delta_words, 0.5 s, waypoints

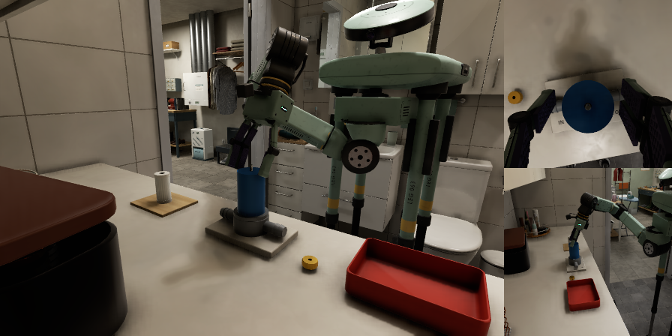R -4 140 542, -30 91 -28, -69 0 72, 71. Base. Camera 297, 0 26 97, 100 0 0

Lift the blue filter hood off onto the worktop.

R right 1 down 44 tipaway 0 B500500500
